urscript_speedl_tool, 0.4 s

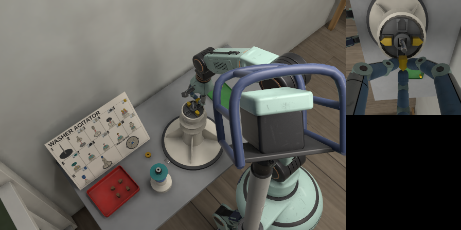R 57 1119 760, -7 100 4, -16 -5 99, 12, tips 0 -16 145, 12 7 146, -10 6 144. Base. Camera 1463, -4 85 52, 100 5 0

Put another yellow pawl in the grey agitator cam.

speedl(in_tool([-0.005, -0.002, 0.024, -0.11, 0.07, 0.03]), a=5)
rq_move(255)
set_thumb([0.000, 0.007, -0.003])
set_index([-0.007, -0.006, -0.005])
set_middle([0.005, -0.005, -0.001])
set_base([0.000, 0.000, 0.000])
